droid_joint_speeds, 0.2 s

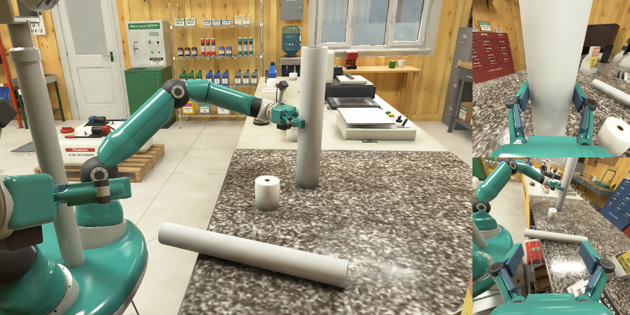R joints 44 -4 93 52 107 56, 350 -314 290, 33 89 -31, 94 -27 23, 96. L joints 27 35 68 80 67 67, 680 328 209, 72 -70 0, -70 -72 0, 70. Torso joints 522. Camera 584 -705 491, -12 93 -36, 99 11 -3

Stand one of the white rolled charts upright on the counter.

[-0.01, 0.01, 0.00, 0.00, -0.01, 0.01, 0.00, 0.01, 0.02, 0.00, 0.01, 0.01, -0.03, 0.37, 0.000]
